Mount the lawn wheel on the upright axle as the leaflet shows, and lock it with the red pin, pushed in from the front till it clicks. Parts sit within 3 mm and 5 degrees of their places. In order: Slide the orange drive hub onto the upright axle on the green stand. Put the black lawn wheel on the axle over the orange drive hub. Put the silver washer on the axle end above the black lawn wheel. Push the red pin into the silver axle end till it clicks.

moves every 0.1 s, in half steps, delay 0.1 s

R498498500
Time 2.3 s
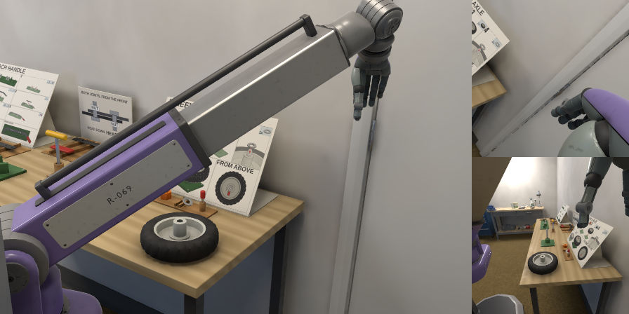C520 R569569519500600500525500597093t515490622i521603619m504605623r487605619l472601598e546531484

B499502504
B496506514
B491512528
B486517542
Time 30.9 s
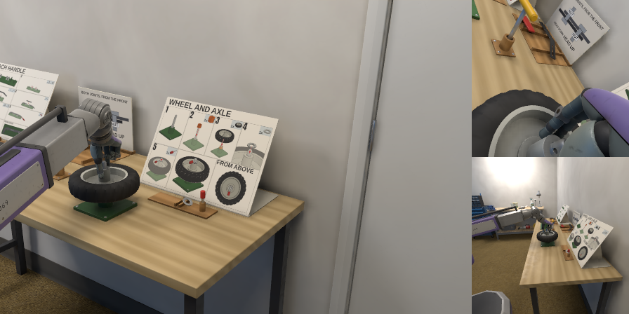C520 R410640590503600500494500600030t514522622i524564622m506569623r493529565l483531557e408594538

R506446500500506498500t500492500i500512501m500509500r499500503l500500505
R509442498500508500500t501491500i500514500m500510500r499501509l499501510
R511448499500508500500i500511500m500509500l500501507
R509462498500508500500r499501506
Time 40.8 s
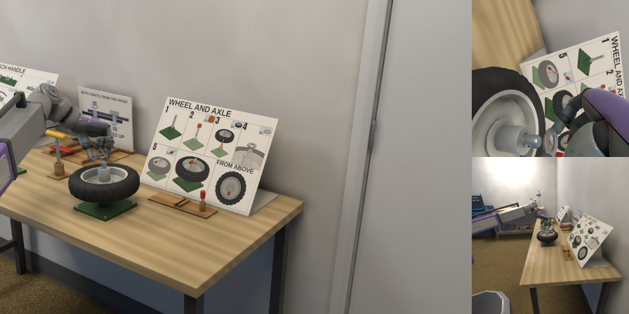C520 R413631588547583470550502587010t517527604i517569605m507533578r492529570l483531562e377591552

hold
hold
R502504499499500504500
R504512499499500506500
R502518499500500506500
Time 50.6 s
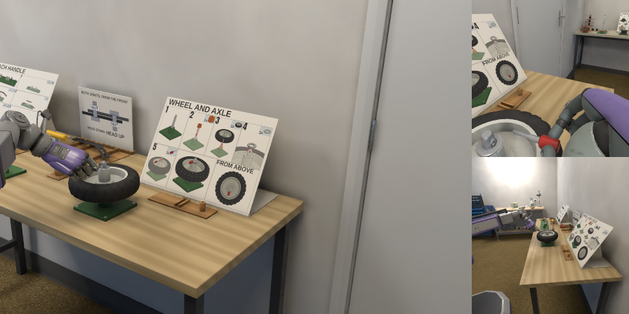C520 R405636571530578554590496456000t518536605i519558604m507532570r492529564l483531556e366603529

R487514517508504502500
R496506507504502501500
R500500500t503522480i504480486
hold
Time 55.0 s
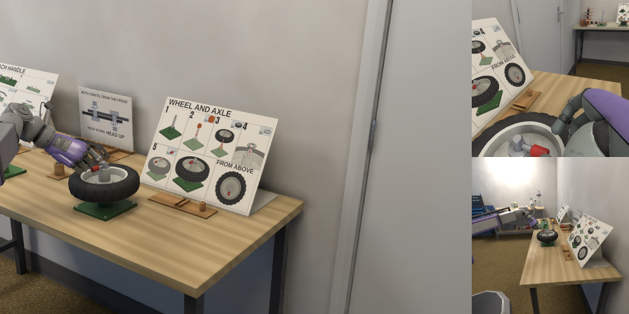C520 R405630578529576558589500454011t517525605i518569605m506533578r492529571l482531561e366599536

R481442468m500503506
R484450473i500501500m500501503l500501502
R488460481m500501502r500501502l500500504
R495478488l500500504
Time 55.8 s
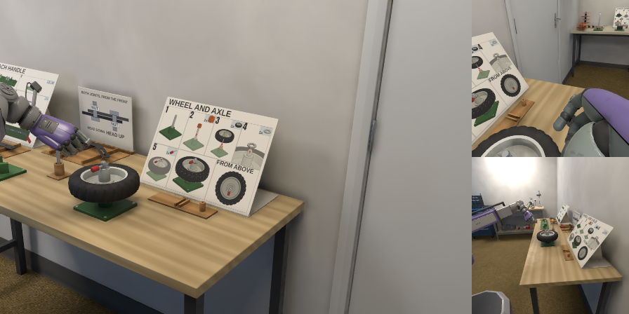C520 R401617572529576558589500454019t517522605i517574605m506536586r491532579l482532570e362587529

Rl500500501
hold
hold
hold
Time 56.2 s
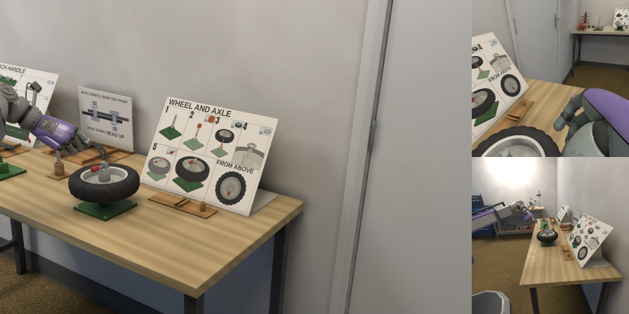C520 R401617572529576558589500454019t517522605i517574605m506536586r491532579l482532570e362587529

done
